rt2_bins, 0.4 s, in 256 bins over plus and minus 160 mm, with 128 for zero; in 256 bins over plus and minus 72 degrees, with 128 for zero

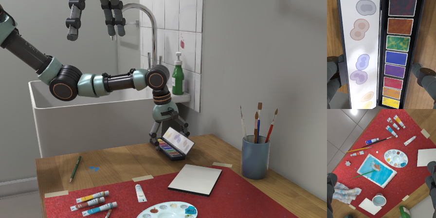R 622 14 432, 0 0 -100, 0 100 0, 126, tips 0 -75 146, 12 74 147, -12 74 147. L 579 511 34, 14 16 -98, -67 -71 -21, 87, tips 0 53 146, 12 -51 147, -12 -51 147. Camera 997 -563 462, -37 89 -26, 92 38 0

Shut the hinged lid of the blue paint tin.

0 128 128 128 128 128 128 0 128 128 128 128 128 128 128 128 128 122 123 134 142 115 127 115 128 124 127 128 133 127 128 132 127
